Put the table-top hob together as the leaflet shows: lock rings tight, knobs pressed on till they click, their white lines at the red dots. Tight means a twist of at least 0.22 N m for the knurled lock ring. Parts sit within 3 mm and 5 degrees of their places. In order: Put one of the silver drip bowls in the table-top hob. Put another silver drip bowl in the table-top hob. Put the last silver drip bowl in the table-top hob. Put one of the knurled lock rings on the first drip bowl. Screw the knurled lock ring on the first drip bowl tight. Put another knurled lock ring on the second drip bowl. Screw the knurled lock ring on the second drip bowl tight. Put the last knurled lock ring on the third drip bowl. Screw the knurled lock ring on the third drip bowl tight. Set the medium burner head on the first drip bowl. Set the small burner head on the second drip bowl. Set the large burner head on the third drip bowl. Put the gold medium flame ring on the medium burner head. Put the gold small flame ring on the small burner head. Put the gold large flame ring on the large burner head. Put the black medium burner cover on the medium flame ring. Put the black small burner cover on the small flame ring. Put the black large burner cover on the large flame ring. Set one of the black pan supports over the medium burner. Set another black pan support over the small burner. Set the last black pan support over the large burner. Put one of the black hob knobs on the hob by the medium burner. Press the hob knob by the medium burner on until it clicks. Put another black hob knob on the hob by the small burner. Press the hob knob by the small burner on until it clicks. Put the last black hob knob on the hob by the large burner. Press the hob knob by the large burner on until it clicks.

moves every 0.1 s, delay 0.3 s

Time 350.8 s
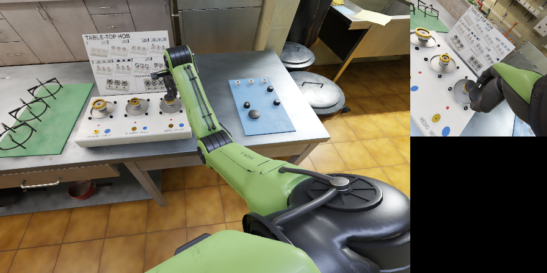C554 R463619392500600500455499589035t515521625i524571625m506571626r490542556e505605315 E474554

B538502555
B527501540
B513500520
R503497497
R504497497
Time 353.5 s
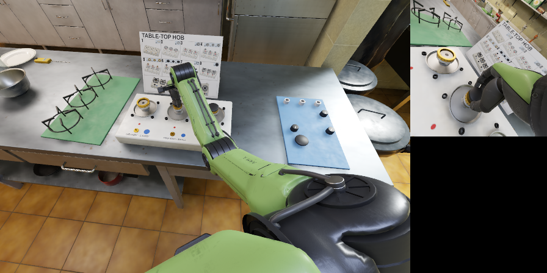C554 R466635394500600500459500591035t515521625i524571625m506571626r490542556e510609311 E474554

R500505500
R500505499
R500504500
hold
hold
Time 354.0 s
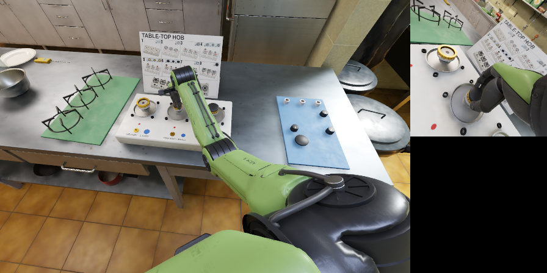C554 R466637394500600500459500591035t515521625i524571625m506571626r490542556e511610311 E474554

R500500500
Rt502515497i499493499m499491497r500501500
hold
hold
hold
hold
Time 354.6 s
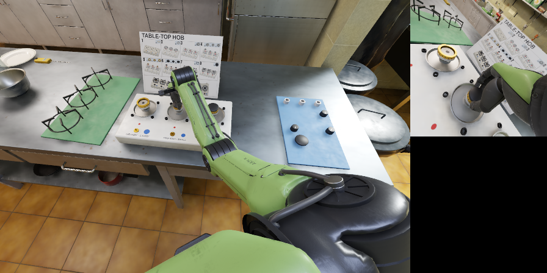C554 R466637394500600500459500591035t516521625i524571625m506570625r490543556e510610311 E474554

Rt500508499i500496500m500496499
Rt500501500i500501500m500500501
R499501500t500498500i500502500m500502500
Rt500497500i500503500m500503500
Rt500496500i500504500m500504500
Rt500493500i500508500m500508500r500499502
Rt499494500i500507500m500508500r500498506
Rr500497507
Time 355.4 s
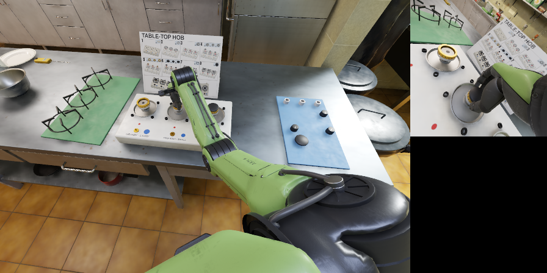C554 R466638394500600500458500591041t516518625i524574626m506573626r490543556e510610311 E474554

R500499500t499499500r500498506
Rm501501500r500499504
R500492500
R501480500500501500500
R507467501500503500500r500500501
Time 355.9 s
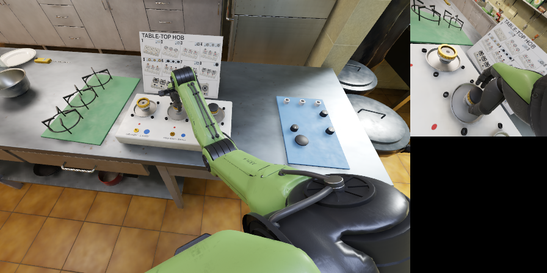C554 R466638394500600500458500591055t515512625i524581626m506581626r490540564e510610311 E474554

R518459502500506500500
R529464503500509500500
R537479504500512500500
R531493504499510500500
R516499502499505500500
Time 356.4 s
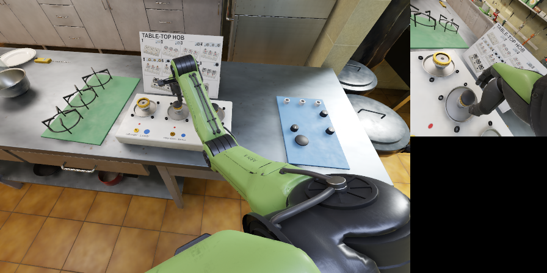C554 R471623395499600500464499593055t515512625i524581626m507582626r490540566e513607315 E474554

hold
R499500500500500500500
hold
B500500497
B500500489
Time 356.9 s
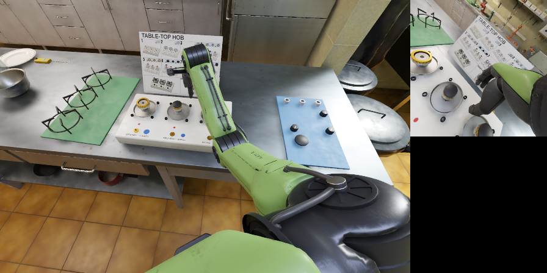C554 R481620396499600500475500597055t515512625i524581626m507582626r490540566e517607316 E474554

B499500477
R501500500 B499500465
B499500454
R502500500 B499500445
R501500500500500500500 B498500436
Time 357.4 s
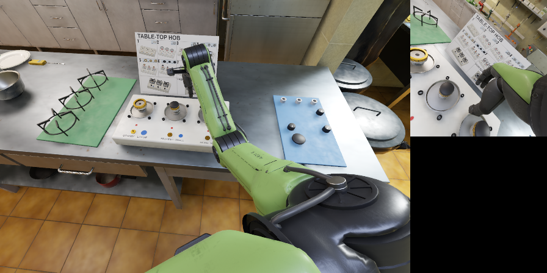C554 R481620396500600500475500597055t515512625i524581626m507582626r490540566e519607316 E474554

B498500429
R501499499 B498500424
B497500422
B497500421
B498500421
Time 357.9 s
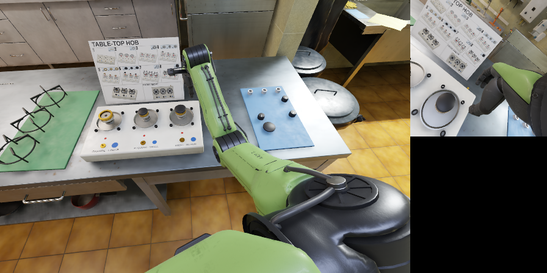C554 R481620396500600500475500597055t515512625i524581626m507582626r490540566e521607316 E474554

B498500423
B497500427
B498500434
B498500442
B498500451
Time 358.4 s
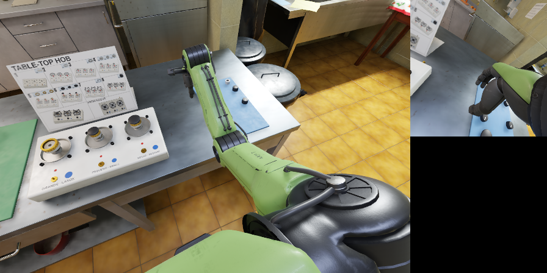C554 R481620396500600500475500597055t515512625i524581626m507582626r490540566e520607315 E474554

R499500500 B498500461
R499500500 B499500473
R499500500 B500500485
R498500500
hold
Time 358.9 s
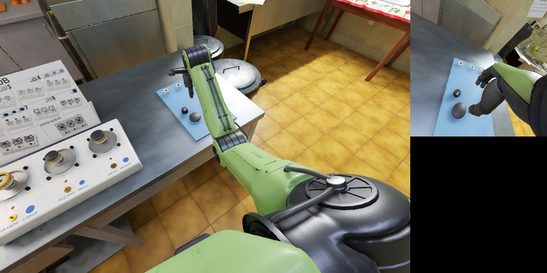C554 R481620396500600500475500597055t515512625i524581626m507582626r490540566e518607316 E474554

hold
hold
hold
hold
hold
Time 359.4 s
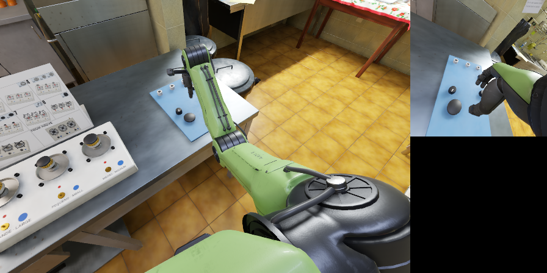C554 R481620396499600500475500597055t515512625i524581626m507582626r490540566e517607316 E474554

R496511500500499500500t500493500i500508500m500507500
R493524499500497500500t500491500i500509500m500509500
R493537499500497500500
R495545499500497500500
R497549499
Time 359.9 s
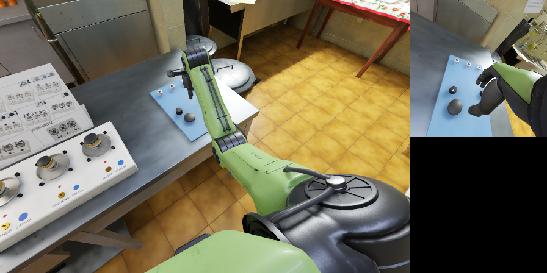C554 R479624396500600500473500596066t515506625i524588626m507588626r490540566e517608315 E474554

R499549499500499500500
R500543500500499500500
R500533500
R500518500
hold
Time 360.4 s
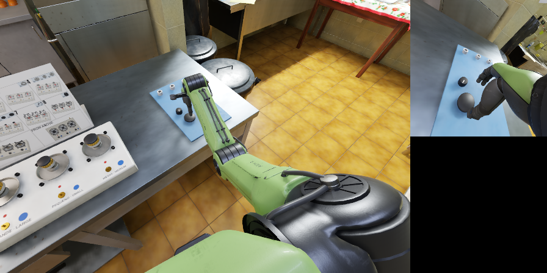C554 R478649396500600499470501595073t515503625i524590626m507591626r490540566e518614309 E474554

hold
hold
hold
R500509500501499500500
R500517500
R499520500
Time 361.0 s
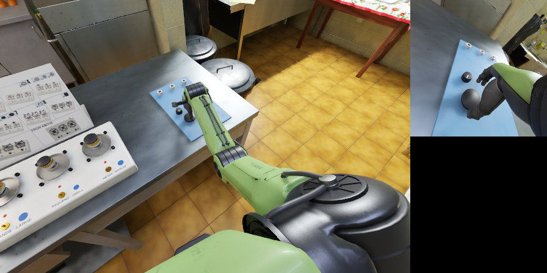C554 R478653396500600500470500595073t515503625i524590626m507591626r490540566e519615308 E474554

R499517500
R500511499
hold
R500500500
hold
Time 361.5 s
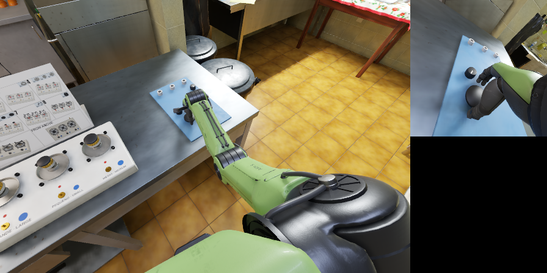C554 R478661396500600500469500595073t515503625i524590626m507591626r490540566e519616307 E474554

Rt500502500i500498500m500496500
Rt500510500i500490500m500488500
hold
Rt500510500i500490500m500488500
Rt500497500i500496500m500494500
Rt500498499i499499499m500499499
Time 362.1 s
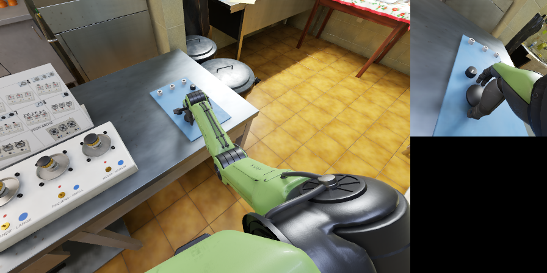C554 R478661396500600501469499595061t515508625i524584626m507583626r490540566e519616307 E474554

Rt500505499i499498499m500498498r500501499
Rt501514499i499495499m500497499r500500497
R500498500t501515499i500493499m500493498
R500488500r500500497
R500476500t500514499i499491499m499490498r500500497
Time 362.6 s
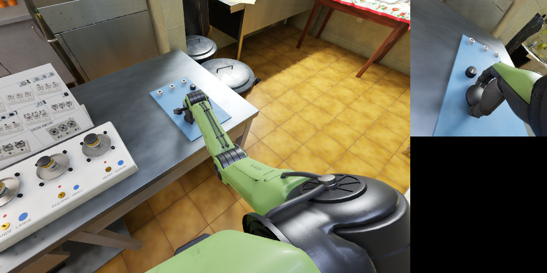C554 R478662396500600500469500595054t515510624i523579625m507578625r490540565e519616307 E474554

R499463500
R499455500500501500500r500500497
R500451500t501516499m500492499
R501450500500501500500r500501497
R503451503499502500500
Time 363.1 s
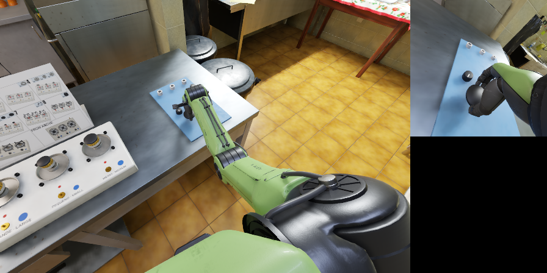C554 R478650396500600501469499595051t515510624i523577625m506577625r490540561e518614308 E474554

R507453508499504500500
R515462518500507500500r500501499
R523472526500509500500
R526485528500509500500
R524493525500508500500t500516498r500501499
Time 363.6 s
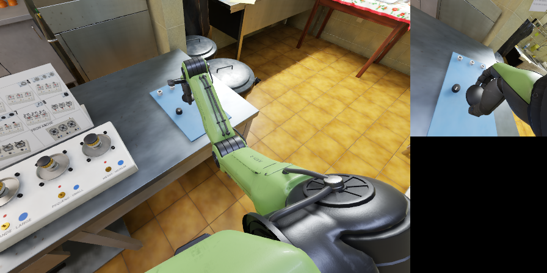C554 R480625398500600500474500597051t515510625i523577625m506577626r490541557e518606317 E474554

R515498515500505500500
R505499505
hold
hold
R501499500
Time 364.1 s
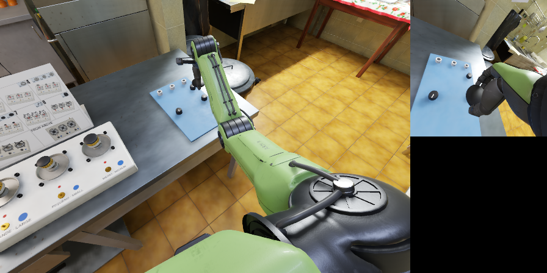C554 R490619410500600500487500599051t515511625i523577625m506577626r490543556e521599323 E474554

hold
R501499500
hold
hold
hold
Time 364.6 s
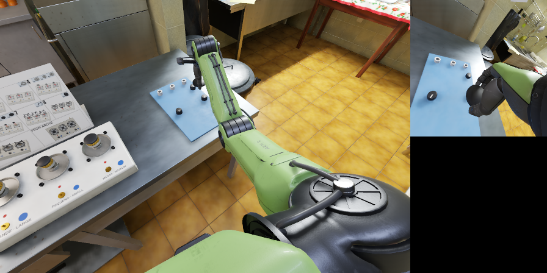C554 R490619410500600500487500599051t515511624i523577625m506577626r490543556e521599323 E474554

B499500506
B498500516
B496500528
R498499499 B494500539
B492500549
B491500558
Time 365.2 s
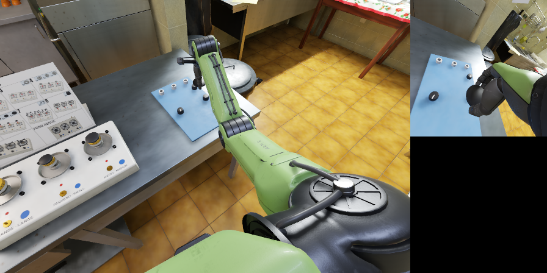C554 R490619410500600500487500599051t515511624i523577625m506577626r490543556e520599323 E474554

R500499500 B490499565
R499499500 B489499571
B488499576
R499499499 B487499578
B487499580
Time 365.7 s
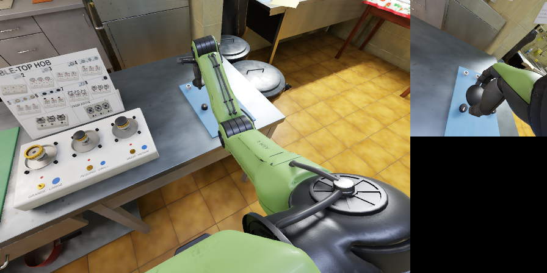C554 R490619410500600500487500599051t515511624i523577625m506577626r490543556e518599323 E474554

B487499580
B488499578
B489499574
B490499568
B490499561
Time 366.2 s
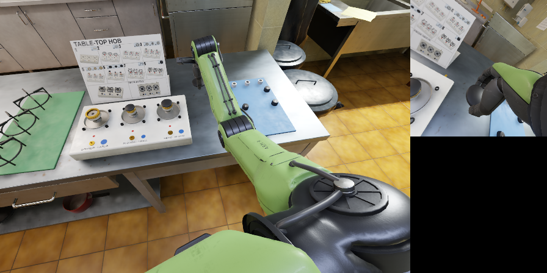C554 R490619410500600500487500599051t515511624i523577625m506577626r490543556e518599323 E474554

B491499552
R501499499 B493500542
B495500532
R501500501 B497500522
B499500511
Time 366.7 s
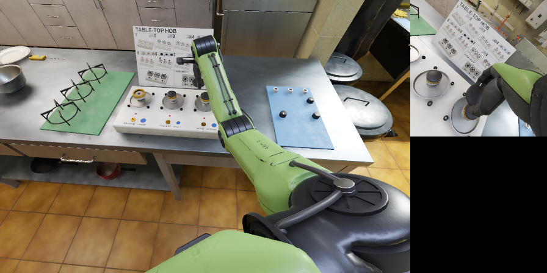C554 R490619410500600500487500599051t515511624i523577625m506577626r490543556e520599323 E474554

R501499500 B506500510
B517500523
R498500501 B529501543
R495503504 B537502557
B541502562
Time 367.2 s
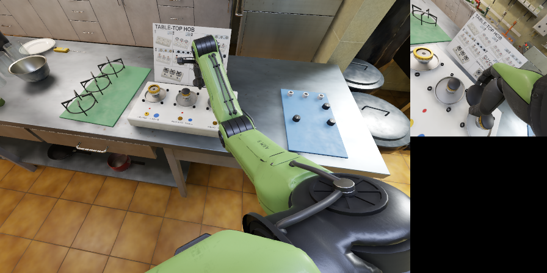C554 R490619410500600501487499599051t515511624i523577625m506577626r490543556e519599326 E474554

R498500501 B539502557
B531501547
B520501530
R503497496
hold
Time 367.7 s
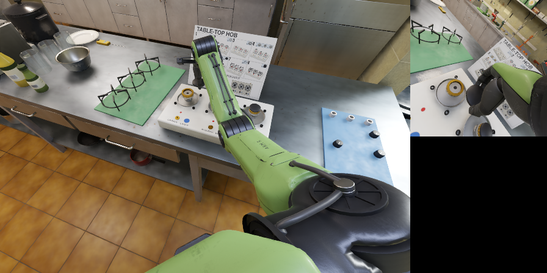C554 R490620410500600500487500599051t514511624i523577625m506577626r490543556e520599324 E474554

R503498497
hold
hold
hold
hold
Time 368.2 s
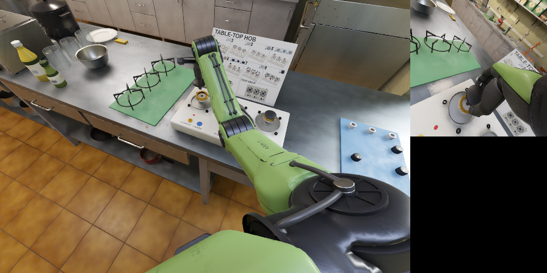C554 R491619410500600501487499599051t514511624i523577625m506577626r490543556e521599324 E474554

hold
R503511502500501500500
R504525505
R504534505499501500500
R502530503
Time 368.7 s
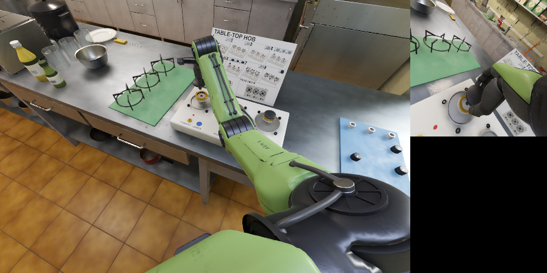C554 R491620410500600501487499599051t514511624i523577625m506577626r490543556e521600323 E474554

R501519500
R500506499
hold
hold
hold
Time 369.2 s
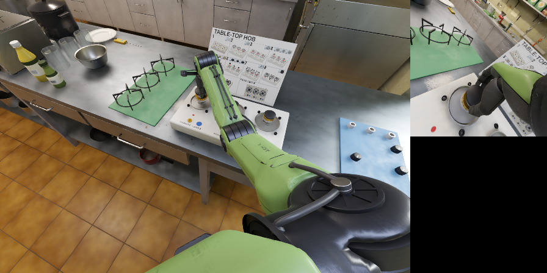C554 R492634412500600500488500599051t514511624i523577625m506577626r490543556e523602321 E474554

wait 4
R499499500
hold
hold
hold
R500500499
R501503499
R501505499501500500500
R501505500
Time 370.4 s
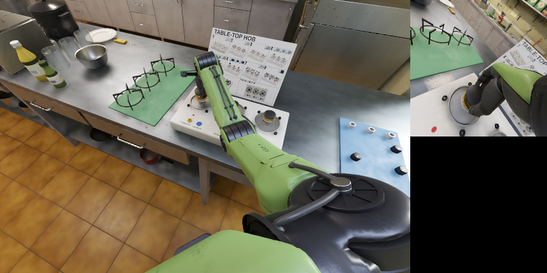C554 R492633412500600500488500599051t514511624i523577625m506577626r490543556e523602322 E474554

R500505500
R500505499
R500505499
R500505500
R500504500
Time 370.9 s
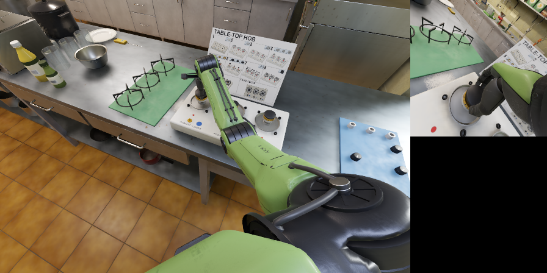C554 R492636412500600501488499599051t514511624i523577625m506577626r490543556e523603321 E474554

R499502500
hold
hold
Rt501512499i499494499m501494498
Rt500504500i500498500m500498500
Rt500499500i500501500m500501500
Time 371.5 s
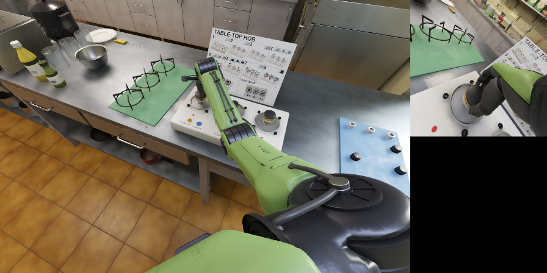C554 R492638412500600501488499599053t514509624i523577625m506577626r490543556e523604321 E474554

Rt500498500i500502500m499502500
Rt500497500i500504500m500503500
Rt500496500i500504500m500504500
Rt500493500i500510500m500511500r500498504
Rt501497500m500510500r500497506
Rr500498508
hold
R500498500r500500504
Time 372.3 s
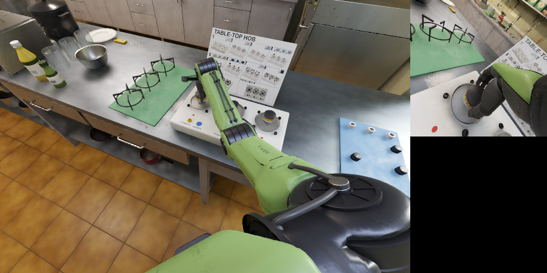C554 R492638412500600500488500599068t514503624i523586625m506586626r490541558e523604320 E474554

R500489500
R500477499
R500466496500501500500
R499461492
R498467484
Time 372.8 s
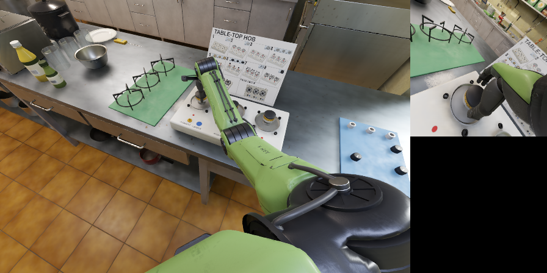C554 R492635412500600501488499599071t515503624i523589625m506590626r490540566e523603321 E474554

R497479478500499500500
R498492483
R499498494
hold
R499500501
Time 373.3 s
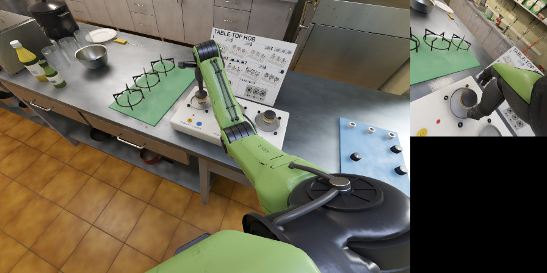C554 R492620405499600501488499599071t515503624i523589625m506590626r490540566e523604320 E474554

hold
hold
Ri500501500m500499500
Rt500497501i498505501m500487497
Rt500491500i495511500m499466481
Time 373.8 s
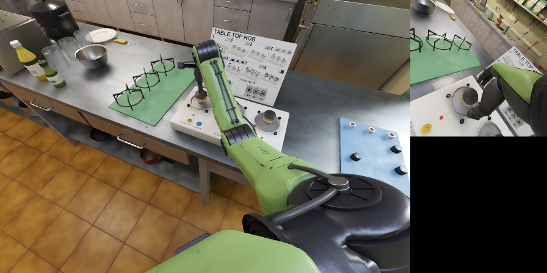C554 R492620404500600501488499599071t515503624i523589625m506590626r490540566e523604320 E474554

Rt500487499i494513499m500460463
Rt500488498i494510498m501470459
Rm501487472
hold
Rm500499494
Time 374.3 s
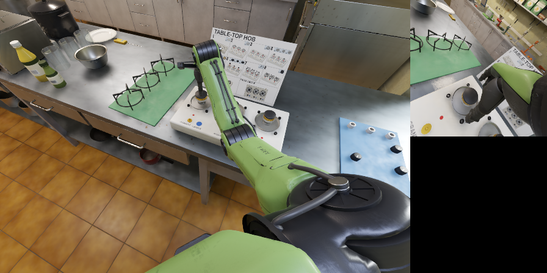C554 R492620404499600501488499599070t515490624i517604624m506547590r490540566e523604320 E474554

Rm500500496
B503500504
B510500515
B520501530
R496502502 B530501543
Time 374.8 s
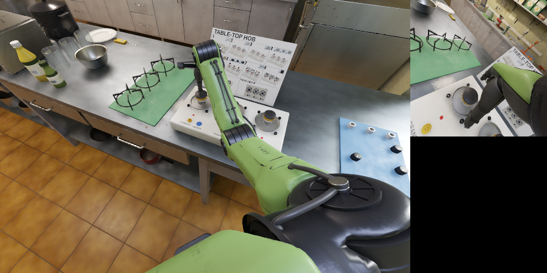C554 R491619404499600501488499599072t515488623i515605624m506543575r490540566e523604320 E474554

B538501551
R498502502499500499500 B542502559
B544502565
B542502563
B538501556
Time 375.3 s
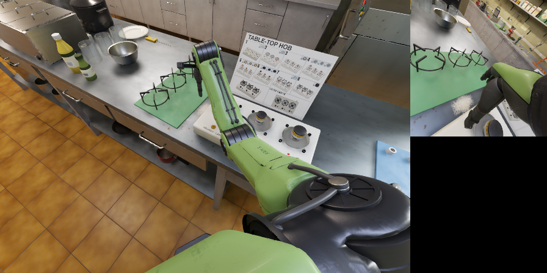C554 R491620404499600500488500599072t515487623i515605624m506543575r490540566e523604320 E474554

B531501547
B522500534
B511500518
R503497497
hold
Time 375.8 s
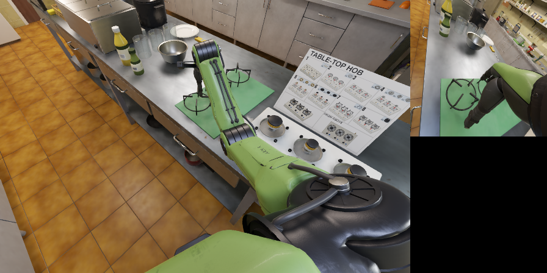C554 R492620404500600500488500599072t515488623i515605624m506543575r490540566e524604319 E474554

hold
hold
hold
hold
hold
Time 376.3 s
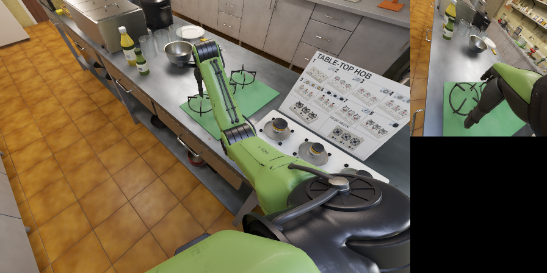C554 R492619404500600500488500599072t515488623i515605624m506543575r490540566e523604320 E474554

hold
R500500500
hold
R500502500500501501500t500505501i500495501
R503511501500506504500t500512502i500489502
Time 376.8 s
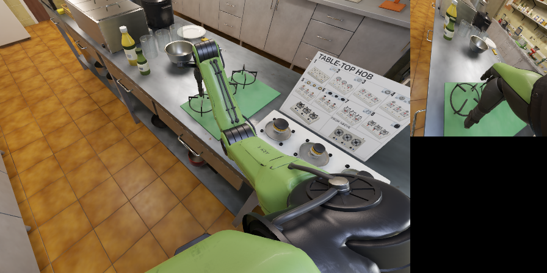C554 R492619404500600500488500599072t515488623i515605624m506543575r490540566e523604320 E474554

R505521502500511507500t500512501i500488501
R506532503500512508500t500513500i500487500
R504537503500510507500t500510500i500491500
R502535501t500504500i500496500m500500499
R501527500t500503500i500498500m501500500
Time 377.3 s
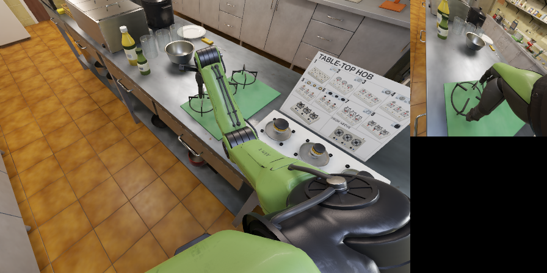C554 R493628405492600500501500600051t515501625i515591625m506543575r490540566e525607318 E474554

R500515499500500500500t500505500i500495500m500500499
Rt500502500i500499500m500500501
Rt500504500i500495500m500500499
Rt500499500i500502500m500500501
hold
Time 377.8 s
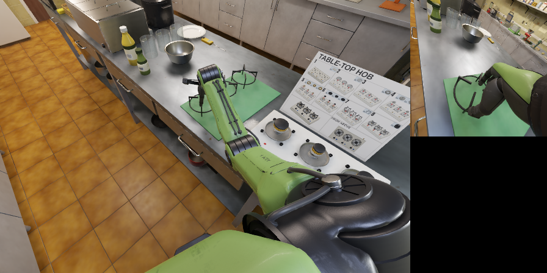C554 R493639405488599500505500600038t515510625i515582625m506543574r490540566e527611315 E474554

Rt500498500
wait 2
R501508501m500500499
R501517501500499500500
R501520500
R500517500
R500510500
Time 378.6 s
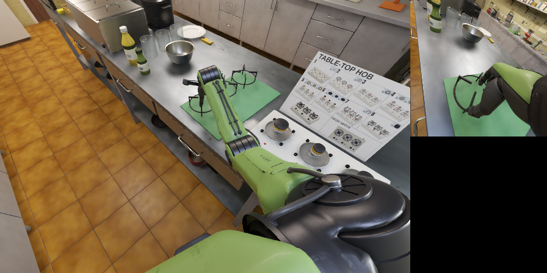C554 R494643405488599500505500600041t515508625i515585625m506543574r490540566e527611314 E474554

hold
hold
Rt500503500i500496500
Rt500511500i500488500
Rt500511500i500488500
Rt500510500i500488500
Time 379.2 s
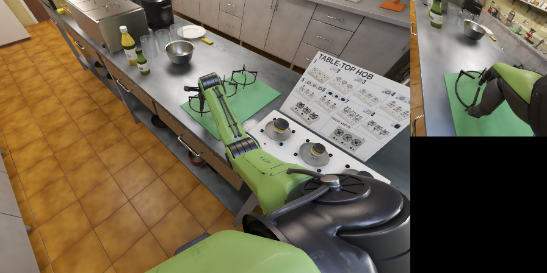C554 R494647405488599500505500600041t515509625i515585625m506543574r490540566e527612313 E474554

Rt500503499i500495499
Rt501516497i502483496m500500498r500501498
Rt503529493i504471491m500500497r500500497
Rt503532492i504469490m500500497r500500497
R499497500t503535490i504466489m500500497r500500497
R499488500t503535490m500500497r500500497
R499476500m500500497r500500497
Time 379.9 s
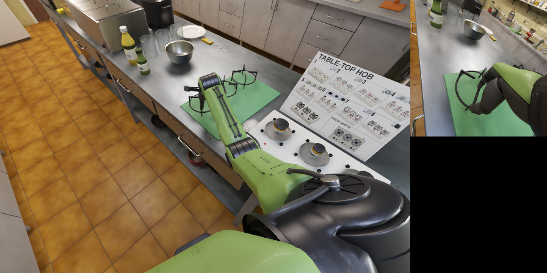C554 R494647405488599500505500600028t515516624i516574625m506543572r490540564e527612313 E474554

R500463500500501500500i506466488m500500497r500501497
R501455500
R500451500500501500500t502534490m500500497r500501497
R499451500
R493452502500498500500
